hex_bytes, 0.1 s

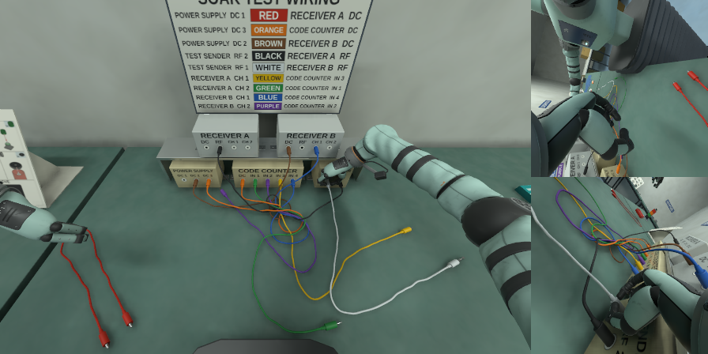R 208 513 441, 0 99 11, -100 0 -8, 3, tips 17 29 90, 15 50 93, 6 38 52. L -351 355 183, 12 94 32, -94 1 34, 8, tips 15 -25 90, 14 -55 92, 5 -36 62. Base. Head 0 39. Camera 554, 0 73 68, 100 0 0

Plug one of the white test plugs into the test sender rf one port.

852800702800800800EDB7FE7EE8017F382A7FB8008008008037F57F8800800800E47800800800800800800800800800800800800800800
